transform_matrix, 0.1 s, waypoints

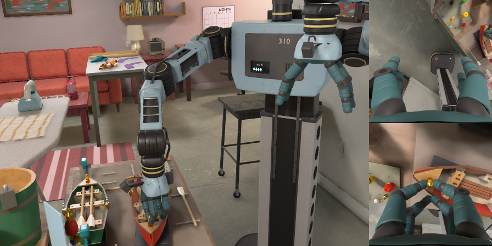R 571 -157 112, -1 -3 -100, -54 -84 3, 6, tips 19 -11 129, 19 10 131, -19 6 130, -19 -4 130. L 508 227 469, 0 0 -100, 0 -100 0, 112, tips 19 66 131, 19 -66 131, -19 -66 131, -19 66 131. Base. Camera 1258 401 678, -79 -52 -32, -54 84 -4
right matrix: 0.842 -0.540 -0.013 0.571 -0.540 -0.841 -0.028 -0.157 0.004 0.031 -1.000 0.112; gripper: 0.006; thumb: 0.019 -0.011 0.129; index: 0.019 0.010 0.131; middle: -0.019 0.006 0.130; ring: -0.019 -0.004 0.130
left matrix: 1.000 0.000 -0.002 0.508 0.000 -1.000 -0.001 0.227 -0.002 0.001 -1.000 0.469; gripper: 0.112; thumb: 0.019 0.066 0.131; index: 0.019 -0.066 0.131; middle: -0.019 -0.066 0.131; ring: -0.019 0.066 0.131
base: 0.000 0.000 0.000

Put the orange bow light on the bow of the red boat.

right matrix: 0.848 -0.529 -0.021 0.571 -0.530 -0.848 -0.023 -0.157 -0.006 0.031 -1.000 0.112; gripper: 0.015; thumb: 0.019 -0.017 0.130; index: 0.019 0.016 0.131; middle: -0.019 0.012 0.131; ring: -0.019 -0.010 0.131
left matrix: 1.000 -0.001 0.000 0.509 -0.001 -1.000 -0.001 0.227 0.000 0.001 -1.000 0.469
base: 0.000 0.000 0.001
